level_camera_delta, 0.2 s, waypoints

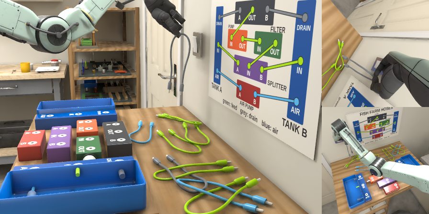R 64 59 1187, 63 65 -42, 28 32 91, 0, tips 22 47 130, 25 64 132, 8 55 75, -14 52 67. Base. Camera 371, 0 25 97, 100 0 0

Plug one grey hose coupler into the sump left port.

R496470498495501498500t504526482i506476482m500500500r500499501 B500500500
